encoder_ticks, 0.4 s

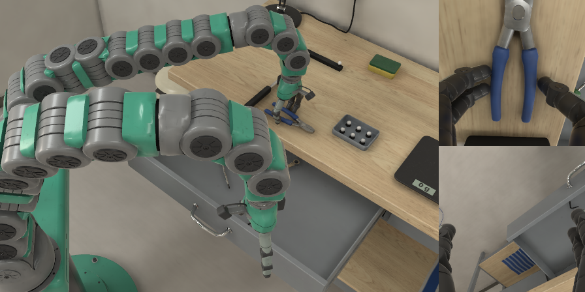R joints 1 8 11 16 -19 30 -102, 585 -367 365, 0 0 -100, -4 100 0, 126, tips 0 -75 146, 12 74 147, -12 74 147. L joints 4 25 -5 1 3 34 44, 831 160 169, 1 0 -100, -80 -61 -1, 53, tips 0 38 145, 12 -31 146, -12 -33 146. Camera 395 -847 1236, 14 64 -75, 98 -20 2
2058,2136,2169,2235,1827,2387,893,126,0,-75,146,12,74,147,-12,74,147,2090,2333,1990,2058,2077,2430,2547,53,0,38,145,12,-31,146,-12,-33,146

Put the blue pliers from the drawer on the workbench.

2058,2136,2169,2235,1827,2387,893,126,0,-75,146,12,74,147,-12,74,147,2090,2334,1991,2057,2078,2430,2548,68,0,43,145,12,-44,146,-12,-42,146
